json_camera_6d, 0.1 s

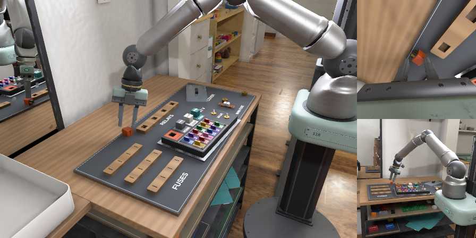R -175 15 921, -17 94 29, 98 12 17, 33. Base. Camera 521, 0 -87 -49
{"arm": {"position": [-0.175, 0.015, 0.921], "rotation": [-0.122, -0.309, 0.943, 0.978, 0.122, 0.167], "gripper": 0.033}, "base": [0.000, 0.000, 0.000]}

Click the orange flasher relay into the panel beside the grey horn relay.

{"arm": {"position": [-0.175, 0.014, 0.920], "rotation": [-0.523, -0.338, 0.782, 0.835, -0.020, 0.550], "gripper": 0.033}, "base": [0.000, 0.000, 0.000]}
